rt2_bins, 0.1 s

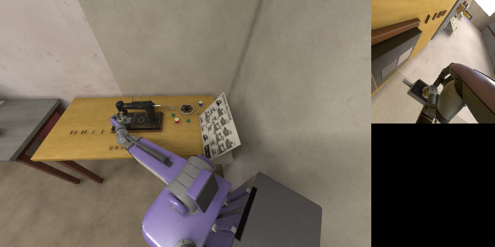R 740 -147 954, 47 -88 -1, 88 47 0, 2, tips 17 31 104, 18 64 104, 7 32 70, -8 29 64, -17 31 56. Base. Head -55 52. Camera -1 110 1669, 35 -50 -79, -82 -58 0

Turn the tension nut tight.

0 128 128 128 154 93 126 255 128 128 128 128 128 128 128 128 128 128 128 128 128 128 128 128 128 128 128 128
